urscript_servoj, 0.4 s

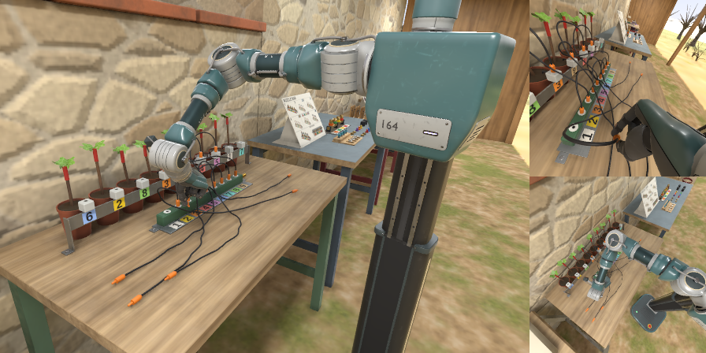R joints 75 84 -114 101 -108 93 24, 255 -530 130, 4 -35 -93, -100 -9 0, 0, tips 1 38 122, 18 52 125, 7 45 63, -10 43 56, -22 41 51. Torso joints 830. Base. Camera 728 225 558, -68 -63 -37, -69 72 6
servoj([1.3004, 1.4734, -1.9827, 1.7586, -1.8776, 1.6271, 0.4243])
rq_move(255)
set_thumb([0.001, 0.038, 0.122])
set_index([0.018, 0.052, 0.125])
set_middle([0.007, 0.045, 0.063])
set_ring([-0.010, 0.043, 0.056])
set_little([-0.022, 0.041, 0.051])
set_torso([0.830])
set_base([0.000, 0.000, 0.0000])

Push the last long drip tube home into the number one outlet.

servoj([1.2736, 1.4995, -1.9103, 1.6698, -1.3821, 1.5202, 0.4096])
rq_move(254)
set_thumb([0.016, 0.056, 0.118])
set_index([0.019, 0.036, 0.118])
set_ring([-0.010, 0.043, 0.055])
set_little([-0.022, 0.042, 0.051])
set_base([0.000, 0.000, -0.0002])
